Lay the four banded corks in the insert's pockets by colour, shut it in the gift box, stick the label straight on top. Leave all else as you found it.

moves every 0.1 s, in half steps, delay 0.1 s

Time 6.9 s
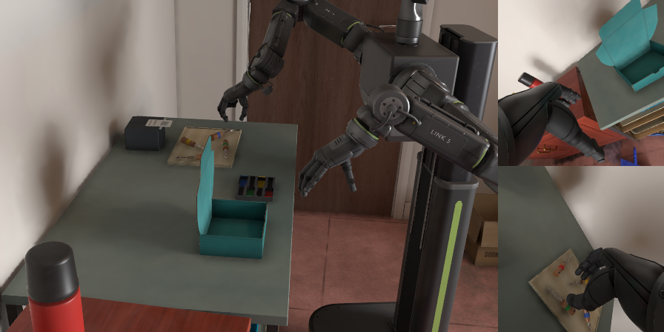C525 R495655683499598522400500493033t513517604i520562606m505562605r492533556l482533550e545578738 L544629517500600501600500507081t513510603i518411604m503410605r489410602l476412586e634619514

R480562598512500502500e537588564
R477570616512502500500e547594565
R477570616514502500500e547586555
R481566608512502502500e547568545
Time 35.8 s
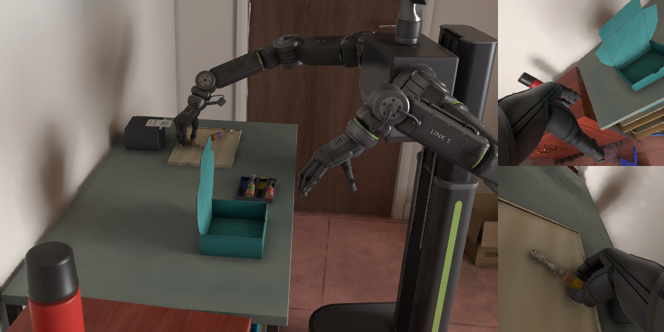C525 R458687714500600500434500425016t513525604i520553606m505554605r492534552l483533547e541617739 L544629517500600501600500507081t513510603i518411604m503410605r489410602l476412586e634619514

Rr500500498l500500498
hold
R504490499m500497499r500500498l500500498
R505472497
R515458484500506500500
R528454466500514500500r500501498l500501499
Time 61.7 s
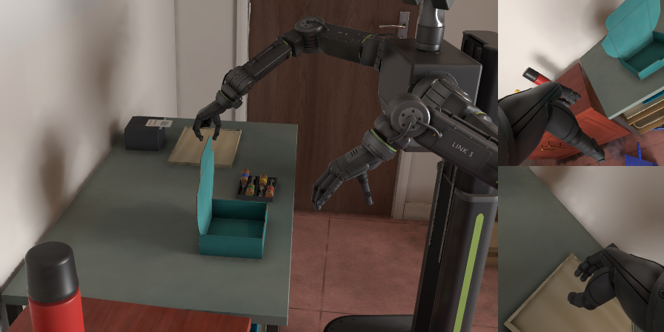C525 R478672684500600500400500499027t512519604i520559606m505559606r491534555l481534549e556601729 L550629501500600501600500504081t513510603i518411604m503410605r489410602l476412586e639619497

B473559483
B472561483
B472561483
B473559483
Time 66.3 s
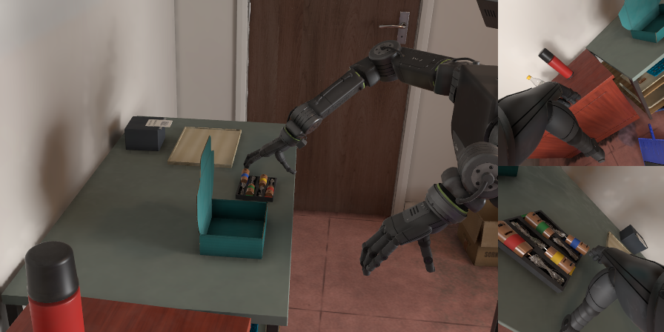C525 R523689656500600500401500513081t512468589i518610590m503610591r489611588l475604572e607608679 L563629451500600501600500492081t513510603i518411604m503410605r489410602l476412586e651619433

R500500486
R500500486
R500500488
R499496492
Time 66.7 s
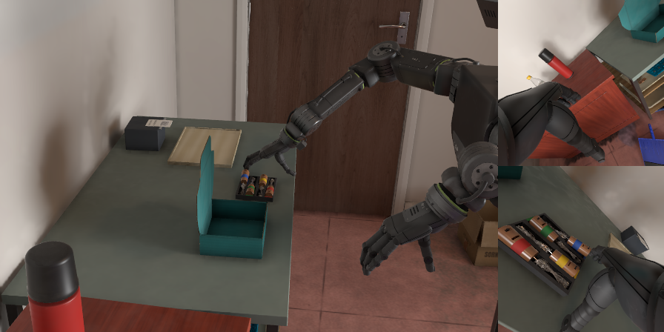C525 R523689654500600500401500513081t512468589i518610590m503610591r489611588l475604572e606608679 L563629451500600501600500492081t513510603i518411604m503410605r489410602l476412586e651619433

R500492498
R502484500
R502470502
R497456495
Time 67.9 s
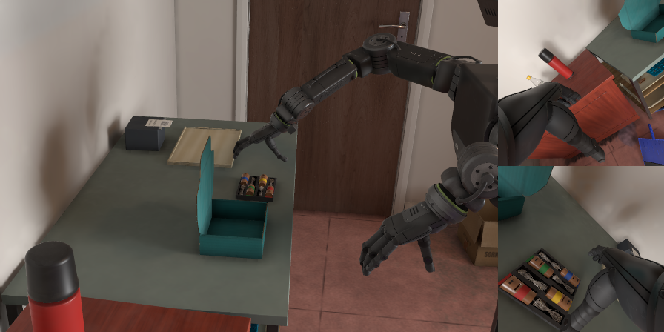C525 R515673644500600500401500513081t512468589i518610590m503610591r489611588l474604571e600601675 L563629451500600501600500492081t513510603i518411604m503410605r489410602l476412586e652619433

hold
hold
R501512494t500502501i500499501m500499501r500498502l501498503
R500528486t500505504i500495504m500496504r500494504l502495505
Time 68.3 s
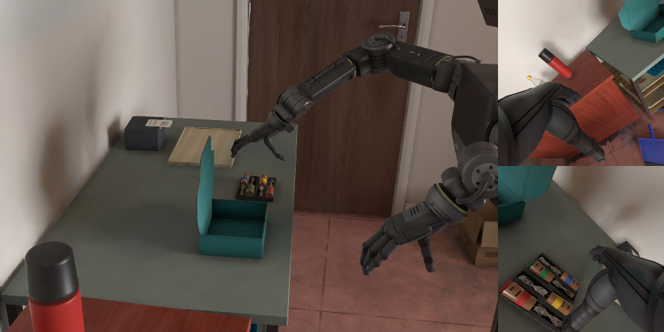C525 R514672643500600500401500513081t512469589i518610590m503610591r489611588l474605571e599601675 L563629451500600501600500492081t513510603i518411604m503410605r489410602l476412586e652619433

R498550475r500494504l501495505
R497566469t500503503i500496504m500495504r500495504
R499574473498498500500t500502502i500496503m500496503r500497503
R500572480
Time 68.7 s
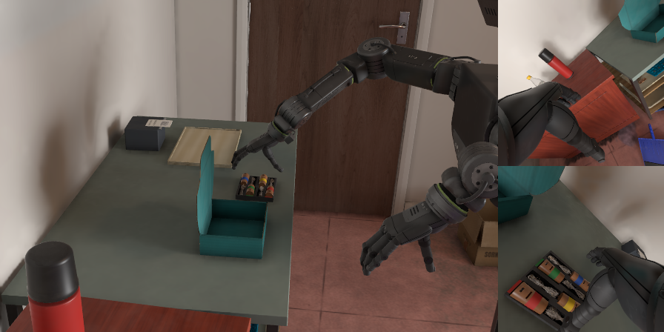C525 R513680639500600500401500513081t513473593i518605594m503605595r489605593l476599576e596604673 L563629451500600501600500492081t513510603i518411604m503410605r489410602l476412586e652619433

R502562490t500502502
R503548496t500500499i500499501
Rt500504502i500497502m500498501
R502514500t500501500i500501500m501500500
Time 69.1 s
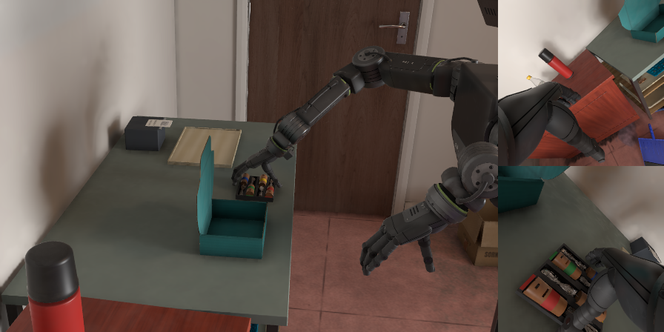C525 R513690637501600500401501512081t513475594i518602596m503603597r490603594l476599576e593610670 L563629451500600501600500492081t513510603i518411604m503410605r489410602l476412586e652619433

Rt500503502i500499500m500499500
Rt500504503i500498501m500498501
Rm500498501
Rt500504502i500498501
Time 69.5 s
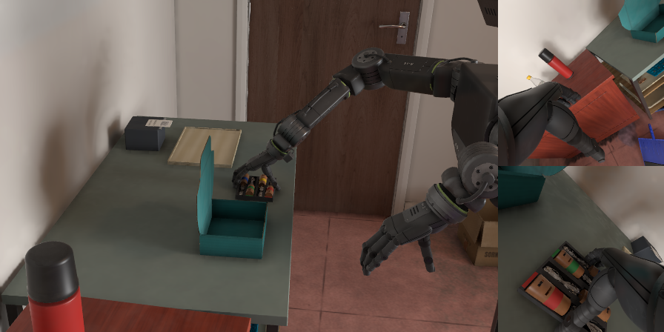C525 R513691637500600499401500512081t513479597i518600597m503601598r490603594l476599576e593611670 L563629451500600501600500492081t513510603i518411604m503410605r489410602l476412586e652619434

Rt500497498i500501500m500501500r500499501l500502498
Ri500496503m500495504r500493504l501498503
Ri500490506m500489507r500488507l501492507
Ri500488507m500488506r500487506l501491508
Rt500501501i500494503m500497501r500495503l500492506
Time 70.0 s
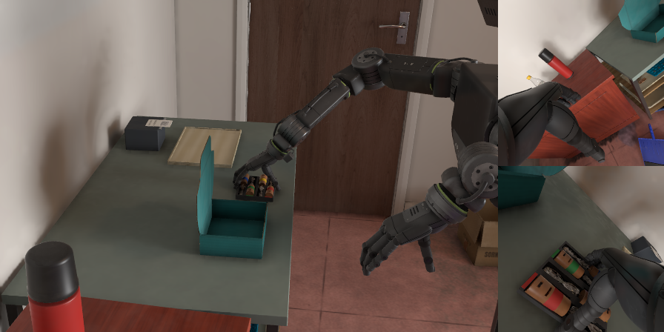C525 R513691637500600499401500512081t513477596i517596600m503597602r490597598l476597579e593611670 L563629451500600501600500492081t513510603i518411604m503410605r489410602l476412586e652619433

Rt500508504i500500499m500501498
Rt500514506i500497500m500501498
Rt500516506i500494501m500498500r500497501
Rt499512504i500491503m500496501r500494502
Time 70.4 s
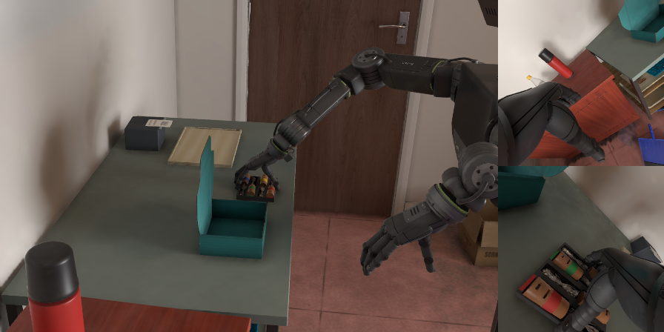C525 R513691637500600499401500512081t513481598i518595601m503595602r489594601l476589585e593611670 L564629451500600501600500492081t513510603i518411604m503410605r489410602l476412586e652619433

Rt498510503m500495501r500492502
Rt498509503
Ri500490503r501493502
Rr501494502
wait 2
R502486500t497509502e502488502
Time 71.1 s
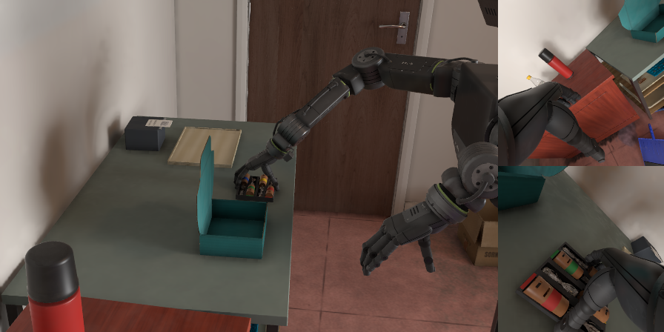C525 R513690637501600499401501512081t513481599i518594601m503594602r490594600l476589585e593611670 L563629451500600501600500492081t513510603i518411604m503410605r489410602l476412586e652619433

R502466500e503476505
R502438500
R503414496
R505408485
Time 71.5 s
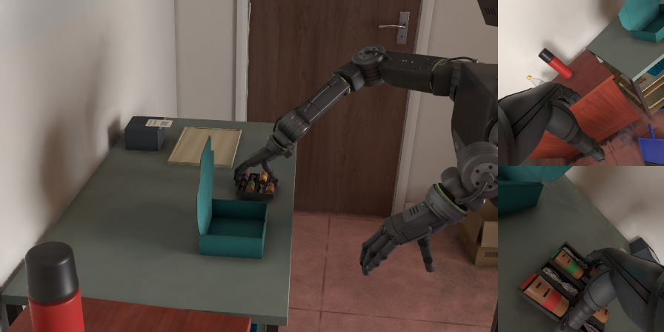C525 R513686637500600499401501512081t513482599i518595601m503594602r490594600l476589585e593608670 L563629451500600501600500492081t513510603i518411604m503410605r489410602l476412586e652618434

R504412464t497507502r500493502
R503434436
R504456411e467476470
R504478389500498500500
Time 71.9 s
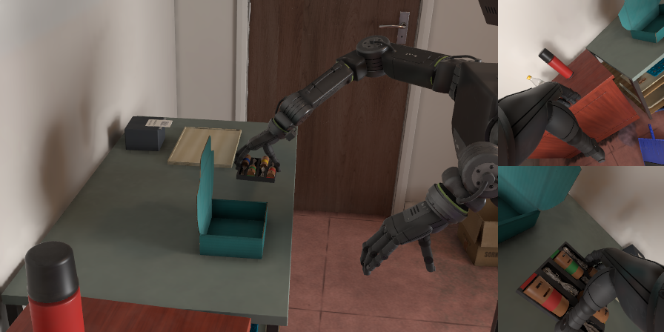C525 R513673632500600500401500512081t513482599i518594601m503594602r489594600l476589585e594602671 L564629451500600501600500492081t513510603i518411604m503410605r489410602l476412586e652618434

R506490375
R505496369
R503498367500498500500e438500426
R493502367500498500500
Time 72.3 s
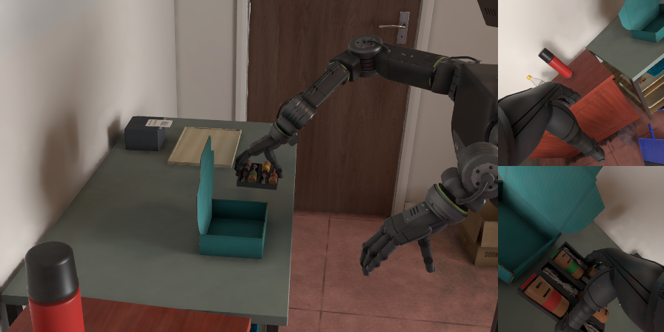C525 R513670613500600500401500511081t513482599i518594601m503594602r489594600l476589585e586601663 L563629451500600501600500492081t513510603i518411604m503410605r489410602l476412586e652619433

R480502371
R463502378500496502500t496507502i500490504r501493502
R449502389e446512393
R444502407
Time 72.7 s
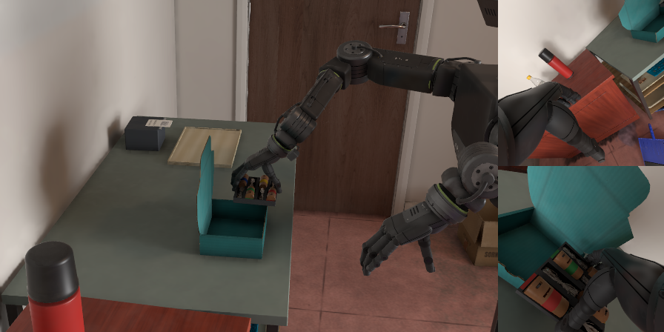C525 R510671592500600500401500510081t513482599i518594601m503594602r489593600l476589585e576602649 L563629451500600501600500492081t513510603i518411604m503410605r489410602l476412586e652619433

R444500425
R455500443
R466500461t498507502i500490503m501496501
R482500478
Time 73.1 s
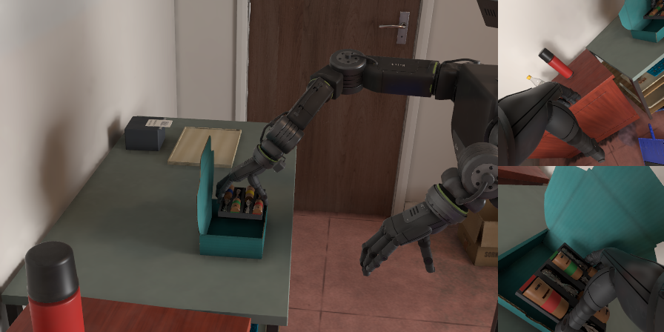C525 R501671578500600500400500509081t512481599i518594601m503594602r490593600l476589585e570604634 L563629451500600501600500492081t513510603i518411604m503410605r489410602l476412586e651619433

hold
hold
R500498500
hold
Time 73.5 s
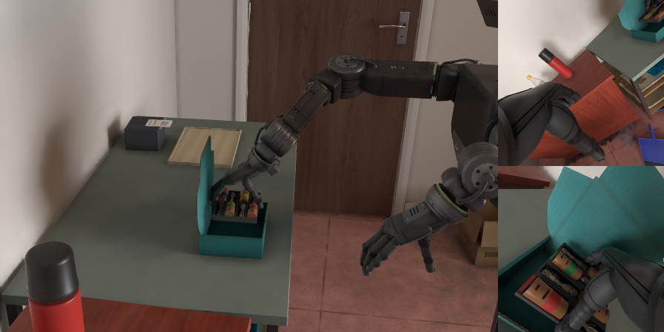C525 R499671575500600500400500509081t512481599i518593601m504594602r490593601l476589585e569605630 L563629451500600501600500492081t513510603i518411604m503410605r489410602l476412586e651619433

Rt499507502m500496501r500493502
R502508498
R501524492
R502544488
R502566490
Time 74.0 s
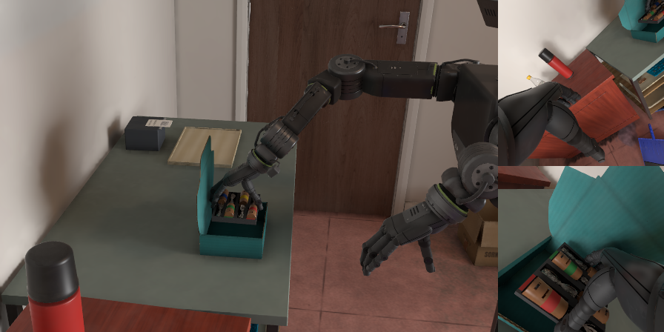C525 R499673575500600500400500509081t513481599i518593601m504593602r490593601l476589585e569606629 L563629451500600501600500492081t513510603i518411604m503410605r489410602l476412586e652619433

R503574494500500500500
R504574499e500542478
R504562501e502530480
R504544503e500524486
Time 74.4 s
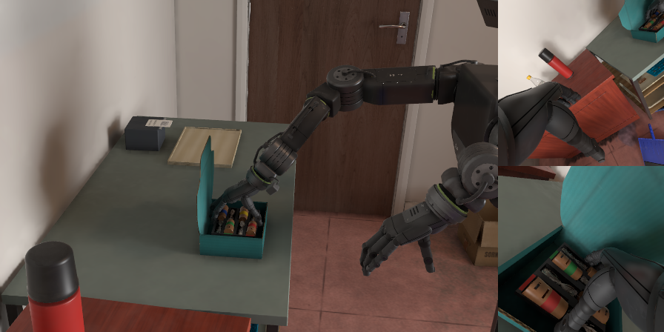C525 R499684573500600500400500509081t513480599i518593601m504593602r490592601l476589585e568613626 L563629451500600501600500492081t513510603i518411604m503410605r489410602l476412586e651619433

R504528503e498520487
hold
hold
R502502502
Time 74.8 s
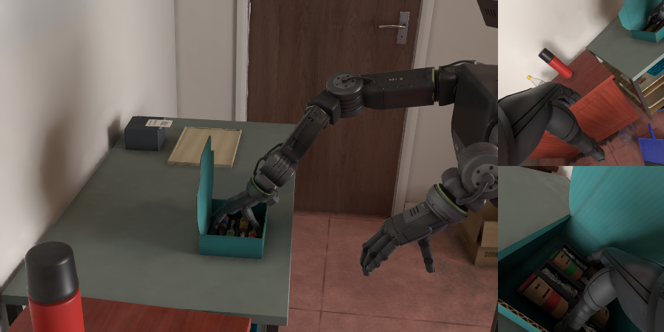C525 R499690573500600500400500509081t513480599i518593601m504593602r490592601l476589585e568616624 L563629451500600501600500492081t513510603i518411604m503410605r489410602l476412586e652619433

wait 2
Rt501507503i499494502m500498501r500495502
Rt499502501i500498501m500499500r500498501
Rt500499500i500501500m500501500r500501500
Rt499499499i500501499m500501499r500501499l500502499
Rt498499499i500501499m500502499r500502498l500503498
Rt499499499i500501499m500502499
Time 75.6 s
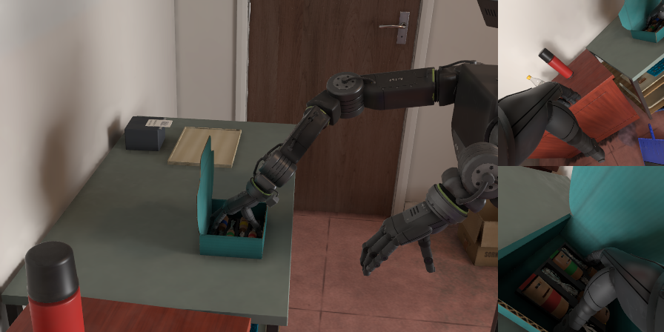C525 R499690573500600500400500509081t514478598i518595600m504595602r490594600l476590584e568616624 L563629451500600501600500492081t513510603i518411604m503410605r489410602l476412586e651619433

R502496500t500499499i500501499m500502499
R502480500m500501499
R504458501
R506426501t500501501i500501500m500501500r500504498l500504497
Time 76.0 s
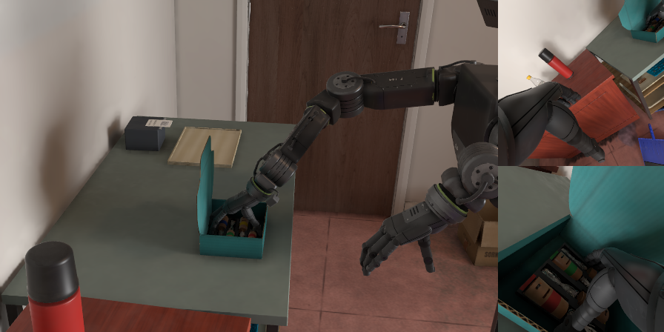C525 R499689573500600500400500509081t513477597i518596599m504596601r490595599l476592583e568616624 L563629451500600501600500492081t513510603i518411604m503410605r489410602l476412586e651619433

R508398501500500502500t500502501m500502499e498438522
R518374503502500511500i500501500
R527360507502500523500i500501499
R533352510504500535500t499501500m500501500l500501499
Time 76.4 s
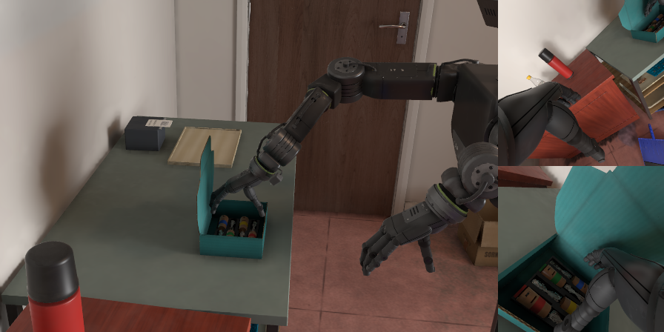C525 R500673573496600501401496509081t513479598i518598599m504598600r490599597l476596580e568607629 L563629451500600501600500492081t513510603i518411604m503410605r489410602l476412586e652619433

R532348514504500543500e521420553
R520350514503500549500e521424540
R506356513503500549500
R492372511504500543500
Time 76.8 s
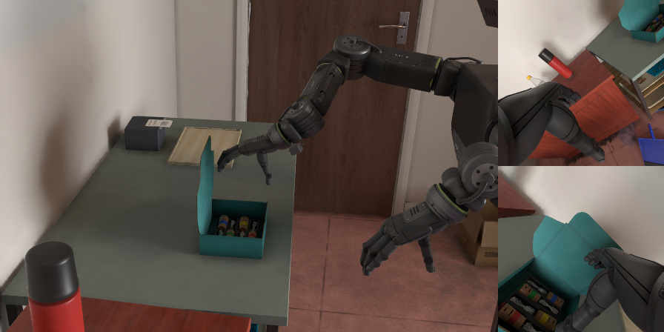C525 R503649575473596503404472509081t512480598i518598598m504599600r490599597l476596579e571595637 L564629451500600501600500492081t513510603i518411604m503410605r489410602l476412586e652619433

R484390509504500537500
R482416509503500529500
R484438507502500523500e506480503
R491462505e502484498
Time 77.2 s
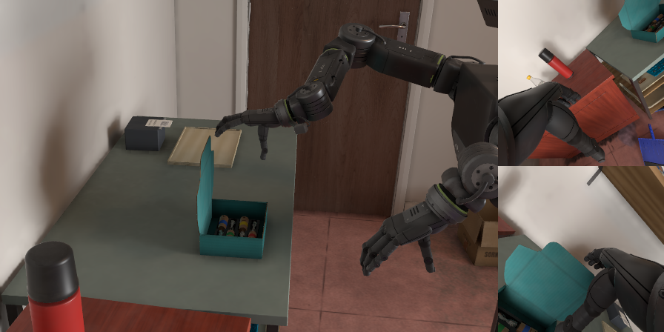C525 R500632577454589505412454508081t512480598i518598598m504599600r490599597l476596579e574588640 L563629451500600501600500492081t513510603i518411604m503410605r489410602l476412586e651619433

hold
hold
hold
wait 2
L502500502
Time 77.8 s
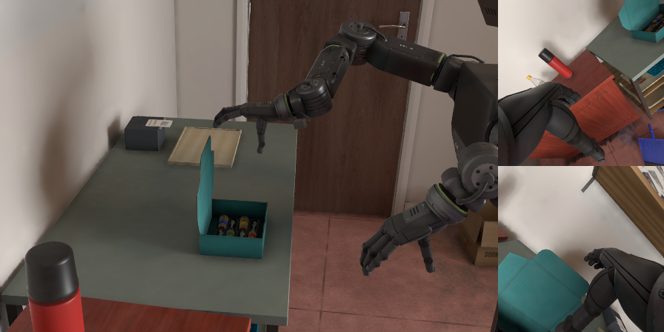C525 R499629577450587505414450508081t512480598i518598598m504599600r490599597l476596579e574586640 L563629451500600501600500492081t513510603i518411604m503410605r489410602l476412586e652618434

L499504504504498501500
L493510505508496501500e494512501
L489516506512494502500e489522502
L482522509518494503500e485530503
L475530514522492502500e481536505
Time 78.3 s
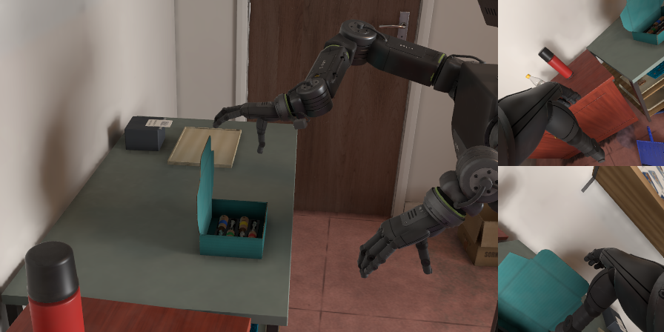C525 R499629577450587505414450508081t512480598i518598598m504599600r490599597l476596579e574586640 L562631451500600504600501493081t513510603i518411604m503410605r489410602l476412586e651620434

L468536521528490503500e479540506
L461542528532490504500e472544509
L453548536534490504500e468550510
L445552547538490503500e459554513
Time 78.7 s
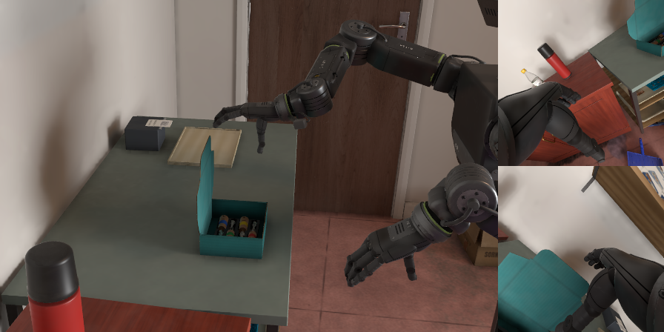C525 R499629577450587505414450508081t512480598i518598598m504599600r490599597l476596579e574586640 L557637454498598518600502498081t513510603i518411604m503410605r489410602l476412586e648626435

L437554560540492503500e451556516
L430554575542494501500e440558520
L423552590543496499500e429558522
L419550603541498499500e420554526
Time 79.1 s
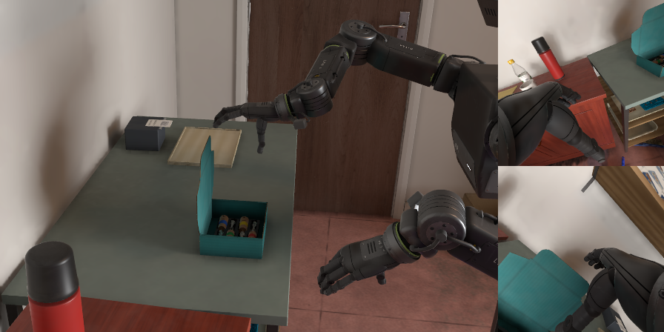C525 R499629577450587505414450508081t512480598i518598598m504599600r490599597l476596579e574586640 L547645463496592539600503503081t513510603i518411604m503410605r489410602l476412586e641635437

L414544619539500499500e412548529
L416538631537502498500e405540532
L417530644533506498500e398532535
L422522651527508497500e394520536
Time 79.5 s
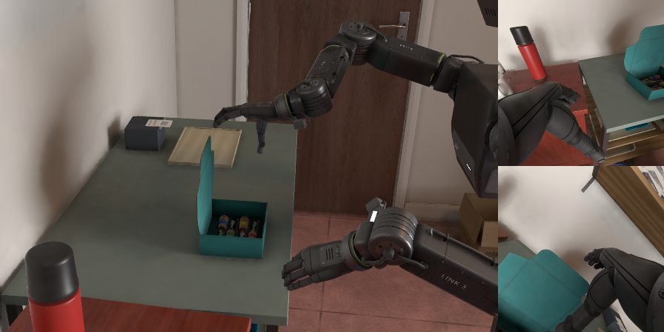C525 R499629577450587505414450508081t512480598i518598598m504599600r490599597l476596579e574586640 L533653482498581558600500504081t513510603i518411604m503410605r489410602l476412586e627642441

L428516656523510496500e390508537
L434512655517510497500e390494537
L443508650511510498500e394482536
L451506640504510499500e396468536
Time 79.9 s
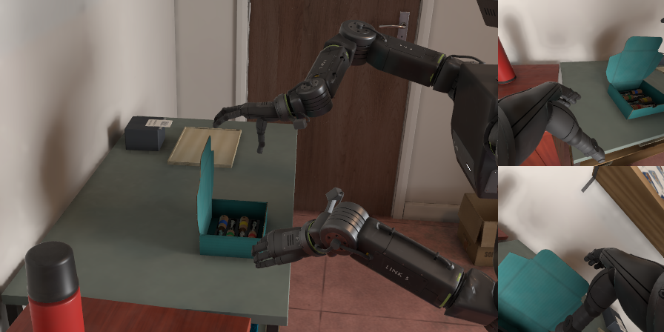C525 R499629577450587505414450508081t512480598i518598598m504599600r490599597l476596579e574586640 L521656506504573569600496498081t513510603i518411604m503410605r489410602l476412586e610644447

L459506627500510500500e403458533
L464506611496510501500e409450533
L469506596491508503500e417444530
L470506576487506504500e426438527
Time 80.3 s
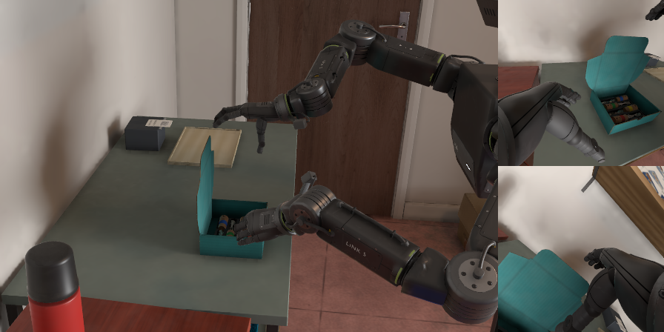C525 R499629577450587505414450508081t512480598i518598598m504599600r490599597l476596579e574586640 L514658528510572569599495491081t513510603i518411604m503410605r489410602l476412586e594639452

L473506558485504505500e435436525
L474506542483502505500e443434522
L475504528482500507500e454440520
L475504516482498507500e460442519
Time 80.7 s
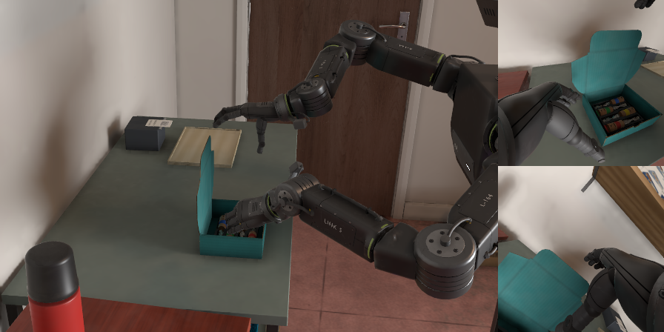C525 R499629577450587505414450508081t512480598i518598598m504599600r490599597l476596579e574586640 L509659538510577563599496488081t513510603i518411604m503410605r489410602l476412586e583629456

L477502506484498507500e469448515
L480500500487498506500e476454512
L485500495489498504500e482462509
L489498496491498505500e486472508
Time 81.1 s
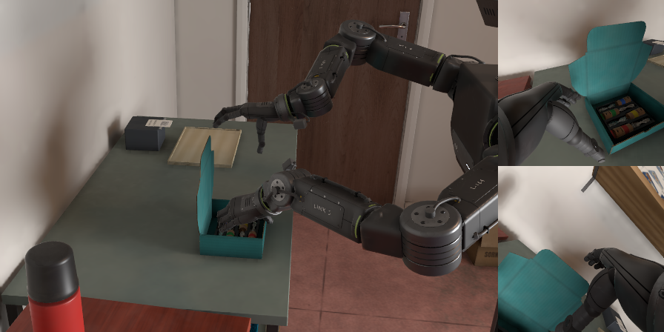C525 R499629577450587505414450508081t512480598i518598598m504599600r490599597l476596579e574586640 L504660540507582556599499489081t513510603i518411604m503410605r489410602l476412586e577620458

L492498497e491482506
hold
hold
L502498500
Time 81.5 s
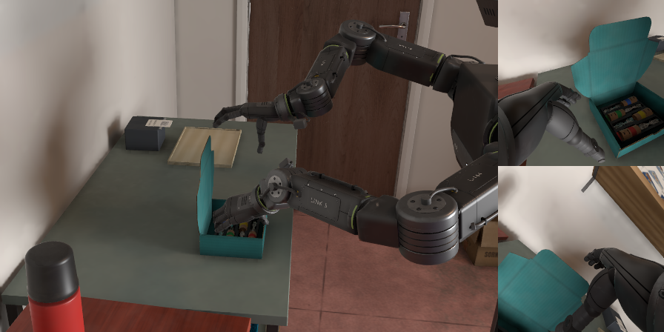C525 R499629577450587505414450508081t512480598i518598598m504599600r490599597l476596579e574586640 L502661539505585553600500490081t513510603i518411604m503410605r489410602l476412586e576616459

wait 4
L504498503
L506496503
hold
hold
hold
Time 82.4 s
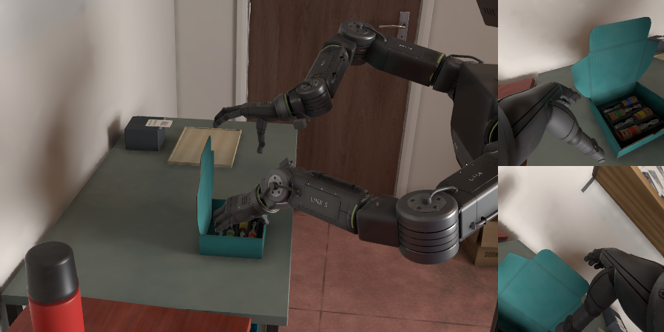C525 R499629577450587505414450508081t512480598i518598598m504599600r490599597l476596579e574586640 L503660539505585553600500490081t513510603i518411604m503410605r489410602l476412586e576616459

hold
Rt500501501i499499501m500495501
Rt501503503i498496503m499476501r500485503l501495504
Rt501506504i496493504m500448485r500452495l502470511
Rt501508504i496492504m501447468r501439472l505444497
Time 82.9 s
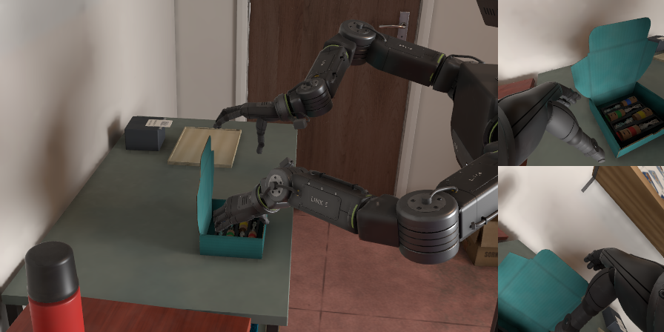C525 R499629577450587505414450508081t513482600i516596600m503582601r490589599l477593582e574586640 L503660539505585553600500490081t513510603i518411604m503410605r489410602l476412586e576616459

Rt500507503m502467465r502456458l506445471
Rm501489481r501483466l504470461
Rl502492476
Rm501499496l500500493
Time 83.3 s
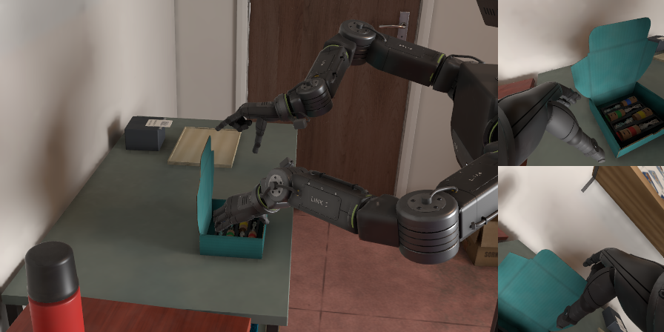C525 R499629577450587505414450508061t513489603i513589603m505537567r491534559l482532555e574586640 L503660539505585553600500490081t513510603i518411604m503410605r489410602l476412586e576616459

Rr501500498l500500498
Rm500500497
Li499500500m500504500r500501500
Rl500500499 Li498500500m500524497r500515501l500505502
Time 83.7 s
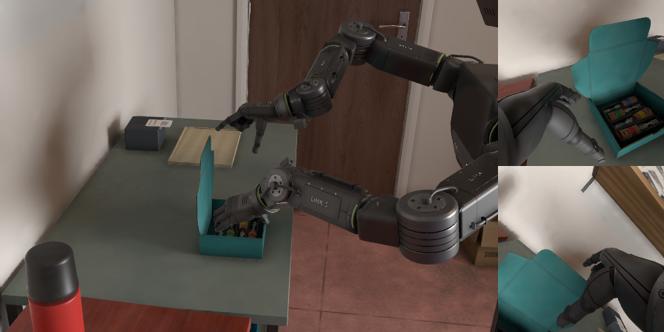C525 R499629577450587505414450508061t513490603i513589604m505537563r492534556l482532552e574586640 L503660539505585553600500490081t513510603i518411604m503411605r489410602l476412586e576616459

Rl500500499 Li496500500m501545480r500540492l503528506
Li496500500m501544466r502552467l506550491
Lm501526463r502537454l506547467
Ll502525462
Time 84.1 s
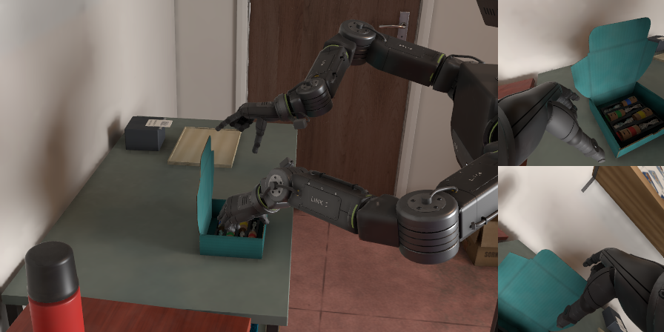C525 R499629577450587505414450508061t513490603i513589604m505537563r492534556l482532551e574586640 L503660539505585553600500490063t513510603i514411604m504459579r491461581l481455585e576616459

Lm501502491l501504475
Lm500500497l501499492
Lr500500499
Lm500500499l501500498
hold
Ll500500499
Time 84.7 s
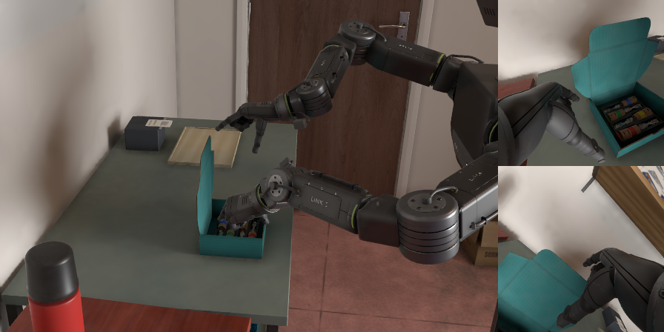C525 R499629577450587505414450508061t513490603i513589604m505537563r492534556l482532551e574586640 L503660539505585553600500490060t513511603i513412604m505463562r491466556l482468551e576616459

hold
Ll500499499
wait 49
R483494505t500508501i500491502 L500510512t500497501i500503501
R460492507t500513501i500485502 L498522524t500491501i500509501
R435496511t500515501i500484501 L493538541t500489501i500512501
R423504511500498502500t500512500i500488500e486518473 L491550553500498500500t500488500i500510499
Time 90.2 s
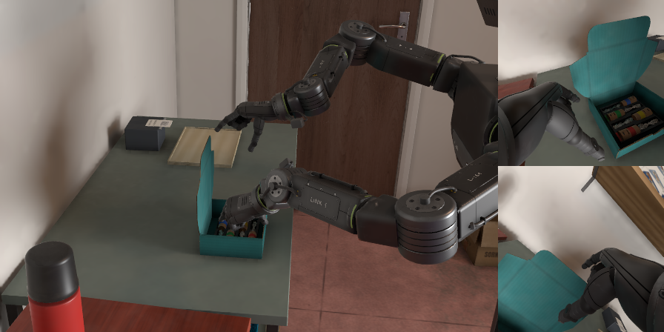C525 R497628577451587505414450508049t513497604i513580605m505537563r492534556l482532551e574586640 L503662540505585553600500490054t513507604i513417606m505463562r491466556l482467550e575617460

R431518510t499513500i499489500e485522471 L490556555t500489500
R448530509t500513500i500488500 L493556550t500488500i500506499
R464534506t500512500i500488500 L496550534t500487500i500511500
R477532504t500509500i500489500 L500540520t500497500i500505500r500500499
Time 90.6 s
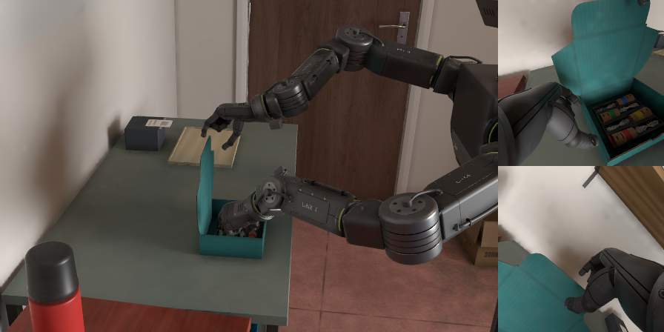C525 R485631579450587505414450507025t513513605i513564606m505537563r492534556l482532551e572589636 L501670548505585553600500491034t513492605i513428605m505463562r491466556l482467550e572622467

R487522502t500508500i500495500 L503526509t501488498i501514498m500500498r500500498l500500499
Rt500503500i500496500 Lt500499500i500503500m500500501r501500500l500501500
R500504502t500500499 Lt500497500i500502500m500500501l500500501
Rt500504498i501493498m500500499r500500499l500500499 Lt500492499i500508499m500500499r500499500l501500500
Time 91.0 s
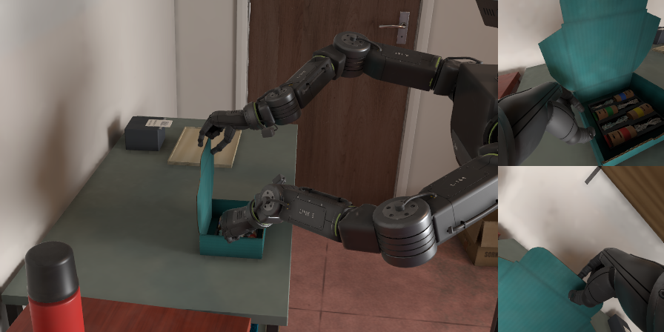C525 R482635579450586505414450507010t513523605i513555606m505537563r492534556l482532551e571592634 L500676551505585553600500491017t513481604i513441604m505463562r492467555l482467549e571625469

Rt500502500i500499500m500500499r499500500 Lt499500500i499500500m500499500l501500500
Rt500503500i500497499 Lt500493499i500506499m500500499l500500499
Rt500499501i500501501m500500501 Lt499504501i499496501m500500501r500500501l500500501
Rt500503500i500497500
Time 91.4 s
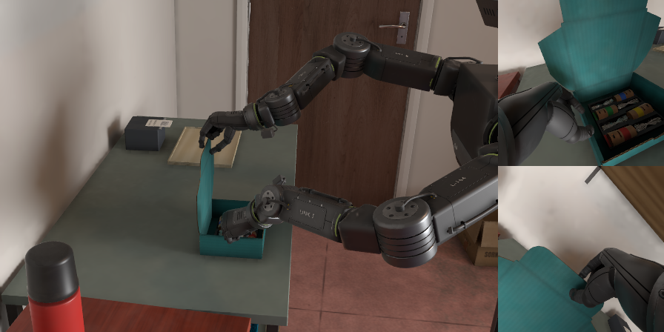C525 R482635579450586505414450507006t513525604i513551605m505537562r491534555l482532550e571592634 L500676551505585553600500491013t513479604i513443604m505463562r492466555l482467550e571625469

Rt500503500i500497500 Li500496501
Rt499504500i500495500l501500500 Lt500502500
Rt499504500i500496500
Rt500504500i501496500
